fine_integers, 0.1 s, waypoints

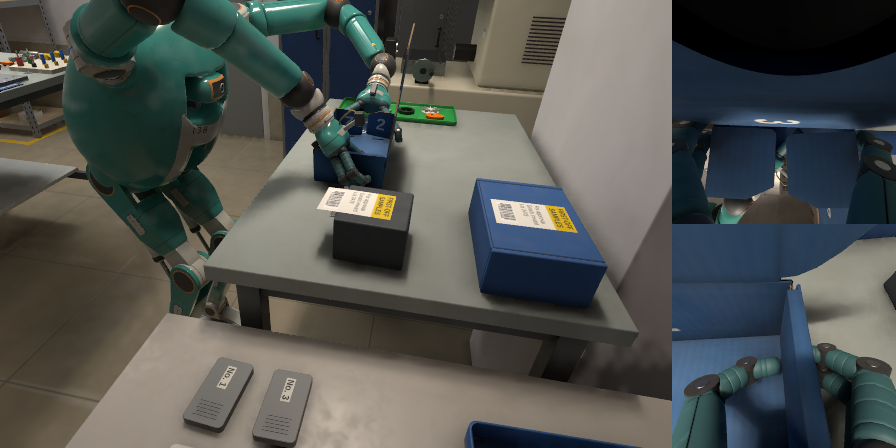R 620 -131 860, 66 6 -75, 11 -99 1, 11, tips 0 -12 127, 12 16 130, -12 16 130. L 550 72 883, 7 -84 -53, 100 8 1, 126, tips 0 86 139, 12 -85 139, -12 -85 140. Base. Camera 822 -882 1246, -28 79 -54, 93 35 3
62032,-13065,85956,-29095,-1599,-11001,1129,0,-1242,12741,1152,1624,12982,-1152,1570,13023,54974,7164,88315,15323,16604,-8407,12610,0,8629,13880,1152,-8549,13928,-1151,-8499,14010,0,0,0

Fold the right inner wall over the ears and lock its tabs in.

62103,-13252,85156,-28864,-1651,-11163,2185,0,-2144,12842,1152,2019,12875,-1152,2370,13166,55136,7225,88097,15330,16604,-8414,12610,0,9379,13279,1151,-9298,13463,-1152,-9249,13471,-28,-22,-4
